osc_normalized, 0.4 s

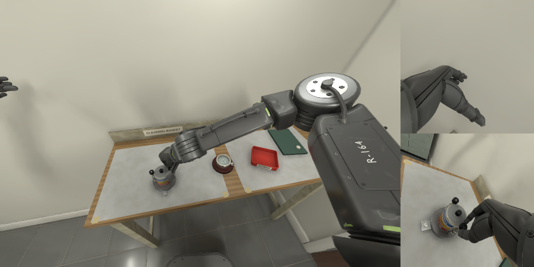R 409 100 84, 0 0 -100, 61 79 0, 8, tips 13 25 105, 13 55 105, 6 37 61, -8 33 55, -18 34 48. L 500 502 366, 79 -58 -22, -58 -81 3, 81, tips 13 10 103, 18 -89 104, 3 -90 105, -11 -90 102, -24 -88 86. Base. Camera 135 0 518, 72 -3 -69, -3 -100 0

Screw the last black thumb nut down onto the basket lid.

[0.000, 0.000, 0.000, 0.000, 0.000, 0.000, 0.88, -0.084, 0.033, 0.001, 0.083, -0.033, 0.000, 0.000, 0.000, 0.000, 0.000, 0.000, 0.000, 0.000, 0.000, 0.000, 0.000, 0.000, 0.000, 0.000, 0.000, 0.000, -1.00, 0.000, 0.000, 0.000, 0.000, 0.000, 0.000, 0.000, 0.000, 0.000, 0.000, 0.000, 0.000, 0.000, 0.000, 0.000, 0.000, 0.000, 0.000]
